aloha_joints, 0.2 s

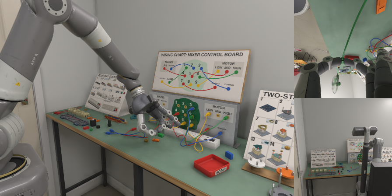R joints 28 21 35 113 -74 70 19, 571 -126 103, 12 -54 -83, 99 6 11, 4, tips 0 -16 159, 30 108 170, 0 11 160, -30 99 175. Torso joints 669. Base. Camera 47 -651 416, 65 73 -22, 75 -66 -1
[0.481, 0.361, 0.618, 1.980, -1.299, 1.217, 0.324, 0.03, 0.000, -0.016, 0.159, 0.030, 0.108, 0.170, 0.000, 0.011, 0.160, -0.030, 0.099, 0.175, 0.669, 0.000, 0.000, 0.000]

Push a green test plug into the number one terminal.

[0.510, 0.272, 0.650, 1.968, -1.233, 1.195, 0.140, 0.00, 0.000, -0.001, 0.149, 0.030, 0.108, 0.170, 0.000, -0.010, 0.145, -0.030, 0.098, 0.175, 0.669, 0.000, 0.000, 0.000]
